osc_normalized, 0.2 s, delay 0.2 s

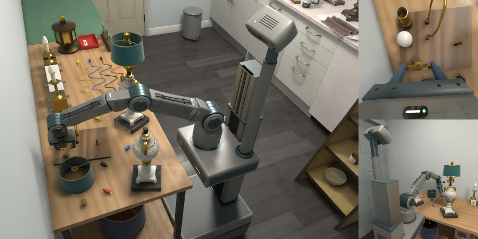R 725 -177 93, -5 -31 -95, -98 18 -1, 65. Base. Camera 708 940 1204, -34 -66 -67, -91 41 5

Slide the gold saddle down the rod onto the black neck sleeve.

[-0.181, 0.168, 0.244, -0.003, 0.000, 0.124, -0.12, 0.000, 0.000, 0.000]
